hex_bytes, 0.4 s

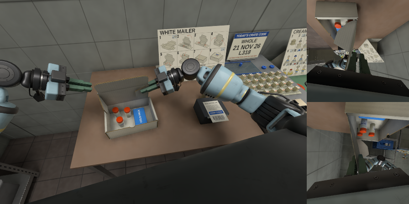R -44 398 381, -92 37 -16, 29 32 -90, 7. L -248 346 344, 73 58 35, -22 -29 93, 10. Base. Head -15 52. Camera 1369, 0 79 62, 100 0 0

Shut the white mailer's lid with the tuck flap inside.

8198F18188E282D5DFFE560471091F726A4CA39FFF800800800800800
